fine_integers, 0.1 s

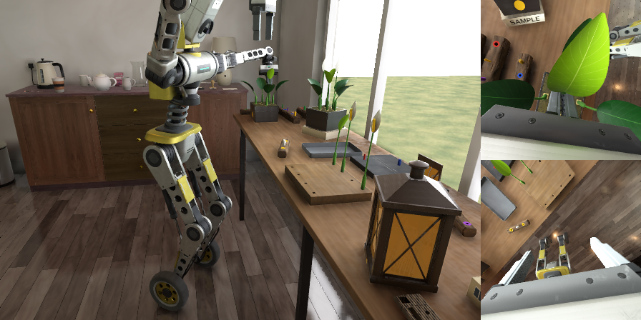R 428 -185 1303, 0 0 -100, 0 -100 0, 110. L 189 683 1016, 25 -39 -88, -85 -53 -1, 4. Base. Camera 802 -1299 1315, -35 87 -35, 93 38 1
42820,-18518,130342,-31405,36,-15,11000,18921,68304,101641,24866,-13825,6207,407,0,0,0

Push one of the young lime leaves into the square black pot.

42838,-18480,130338,-31409,36,-11,11000,18989,68430,101000,24890,-13833,6192,11,1,0,-1
